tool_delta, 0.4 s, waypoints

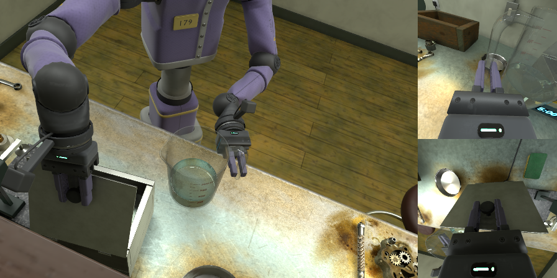R -133 508 245, 4 91 -40, -98 12 17, 25. L 153 613 377, 12 1 -99, -99 -5 -12, 10. Camera 802, 12 80 59, 99 -15 0

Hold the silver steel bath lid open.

R513501505499490502475 L501501500500500499490
